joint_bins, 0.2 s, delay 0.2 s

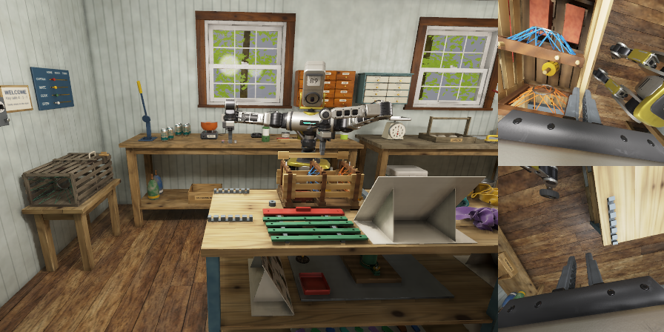R joints 108 84 -88 105 -83 109 -87, 359 -430 1092, 0 0 -100, 94 34 0, 19. L joints 115 36 -100 122 -70 84 13, 333 97 1060, -1 0 -100, -94 -34 0, 8. Torso joints 436. Base. Camera 1836 138 1403, -92 -28 -28, -30 96 1

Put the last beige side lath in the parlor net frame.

128 128 128 128 128 128 128 44 127 128 128 130 126 126 129 0 128 128 128 128
